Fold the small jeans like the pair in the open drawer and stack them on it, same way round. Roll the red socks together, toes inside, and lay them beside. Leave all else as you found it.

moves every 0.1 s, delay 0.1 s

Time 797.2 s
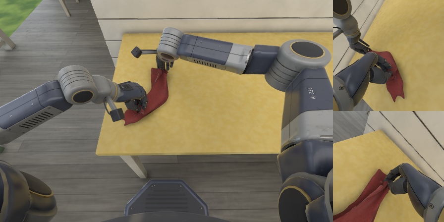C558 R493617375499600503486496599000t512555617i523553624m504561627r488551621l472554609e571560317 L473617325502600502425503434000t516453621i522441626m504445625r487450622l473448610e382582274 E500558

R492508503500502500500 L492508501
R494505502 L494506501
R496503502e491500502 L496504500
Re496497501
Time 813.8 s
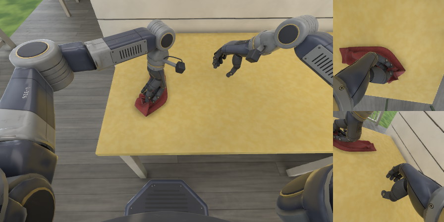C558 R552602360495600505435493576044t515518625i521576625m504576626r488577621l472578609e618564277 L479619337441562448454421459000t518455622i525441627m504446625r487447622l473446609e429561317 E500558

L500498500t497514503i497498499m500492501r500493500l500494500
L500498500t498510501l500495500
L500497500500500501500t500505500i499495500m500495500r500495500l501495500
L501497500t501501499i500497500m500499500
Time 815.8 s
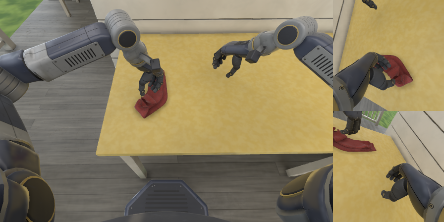C558 R552603360495600505435493576044t515518625i521576625m504576626r488577621l472578609e618564277 L482608339477595480429469437040t514481624i521426625m504426626r487425622l473423610e402561305 E500558

L491500492511500487500
L490502491511500487500t500502500i500498500m500498500r500498500l500498500
L490503491511500487500t500502500
L491503491510500488500
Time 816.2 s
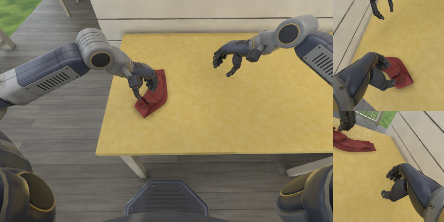C558 R552602360495600505435493576044t515518625i521576625m504576626r488577621l472578609e618564277 L479608337496600497425495434044t515482624i521424625m504424626r487423622l473421610e390570292 E500558

L494502494506500493500
L498501497502500498500
hold
hold
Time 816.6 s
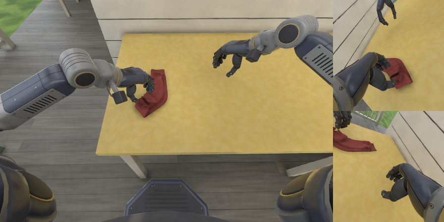C558 R552602360495600505435493576044t515518625i521576625m504576626r488577621l472578609e619564277 L477609335508599507426510434046t515484624i521423625m504423626r487422622l473420610e385578282 E500558

L499501498
L498502496t500499500i500501500m500501500r500501500l500501500
L497504494
L497506493500501500500l500502500
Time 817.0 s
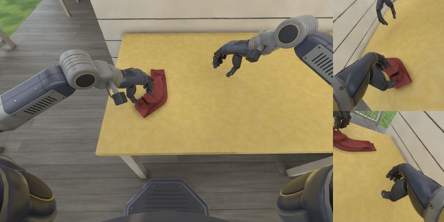C558 R552602360495600505435493576044t515518625i521576625m504576626r488577621l472578609e618564277 L477610334508600506426510434046t515484624i521423625m504423626r487423622l473420610e384579281 E500558

L496508493t500499500i500501500m500501500
L496510493r500501500e497504491
L497510494501501500500t500494499i500503499m500502499e497504491
L499511496t500499500i500501500m500501500e499505494
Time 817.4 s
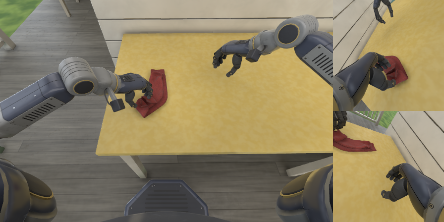C558 R552602360495600505435493576044t515518625i521576625m504576626r488577621l472578609e618564277 L475613331508600506425510435043t515482624i521424625m504424626r487423622l473422610e383581277 E500558

L499512497
L500512499
L500510499
L500509499
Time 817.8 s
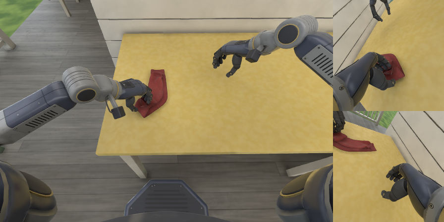C558 R552602360495600505435493576044t515518625i521576625m504576626r488577621l472578609e618564277 L475619331508599507424510435041t515481624i521425625m504425626r487424622l473422610e383584274 E500558

L499507499
L499505500
hold
L500500499
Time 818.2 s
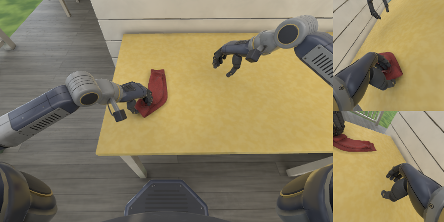C558 R552602360495600505435493576044t515518625i521576625m504576626r488577621l472578609e618564277 L475622331508599507424510435041t515481624i521425625m504425626r487424622l473422610e383586273 E500558

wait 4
L500501499
hold
L500501499
L500501499
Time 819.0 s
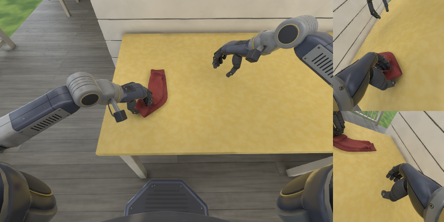C558 R552602360495600505435493576044t515518625i521576625m504576626r488577621l472578609e618564277 L475623331508599507424510435041t515481624i521425625m504425626r487424622l473422610e383586273 E500558

hold
L500501500
hold
L500501499
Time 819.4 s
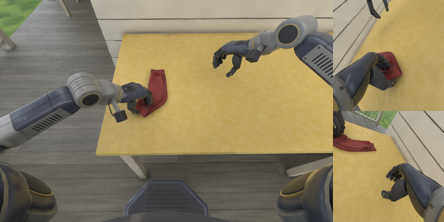C558 R552602360495600505435493576044t515518625i521576625m504576626r488577621l472578609e618564277 L475623331508599507424511435041t515481624i521425625m504425626r487424622l473422610e383586273 E500558

L500502499
hold
Lm500500499
hold
Lm500499500
Li501499500
Lt500498500i500501500m500501501r500503500l500503500
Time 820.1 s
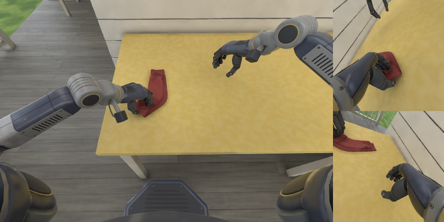C558 R552602360495600505435493576044t515518625i521576625m504576626r488577621l472578609e618564277 L475623331508599507424511435041t515481624i521426625m504425625r487424622l473422610e384587273 E500558

Lt500492499i500503500m500501500r500506500l500506500
L501501500t500497500m500502500r500504500l500501500
Lt501491498i500505499m500503499r500505500l500504500
L501501500t502476493i500513497m500507498l500504500
L501502501t504462484i499521494m500511497r500503500
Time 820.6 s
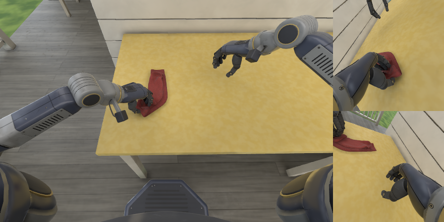C558 R552602360495600505435493576044t515518625i521576625m504576626r488577621l472578609e618564277 L476623331508599507424511435033t515476624i521428625m504428625r487429622l473426610e384587274 E500558

L501501501t504466484i499520494m500511497r500503500l500504500
L501501500t503479489i499516495m501510498r500505500l500505500
L501501500t503483491r500505500l500505500
L502501501t502484492i500516495r500505500l500505500
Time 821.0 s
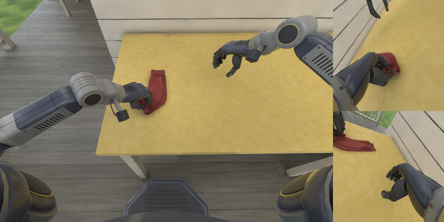C558 R552602360495600505435493576044t515518625i521576625m504576626r488577621l472578609e618564277 L476624332508599507424511435000t517453618i520437623m504437622r487434622l473432610e384587274 E500558

Lt502485493i500516495m500506499r500505500l500505500
L501502501t502486494i500515496
L501501501t502482491i500517494m500508498r500503499l500503500
L501501501t502480490i499518493r500503499l500502500
